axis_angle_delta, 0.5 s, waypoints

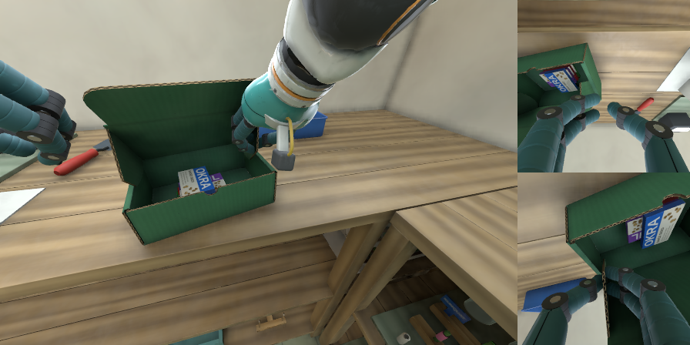R 461 -132 119, 69 3 -72, 16 97 19, 0, tips 0 -6 145, 12 8 146, -12 9 145. L 411 113 179, 56 -7 -83, 19 98 5, 9, tips 0 13 146, 12 -13 147, -12 -12 147. Base. Head -21 34. Camera 190 -32 250, 77 -30 -56, -36 -93 0

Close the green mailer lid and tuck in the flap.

right position: 0.0 0.0 -0.2; rotation: -0.06 0.99 -0.15 0.5; gripper: 0.0; thumb: 0.0 2.4 -1.5; index: 0.0 -2.1 -1.2; middle: 0.0 -2.0 -0.9
left position: 0.5 0.3 5.8; rotation: 0.21 0.41 -0.89 21.1; gripper: 0.9; thumb: 0.0 0.0 0.0; index: 0.0 0.1 0.0; middle: 0.0 0.0 0.0
base: 0.0 0.0 0.0
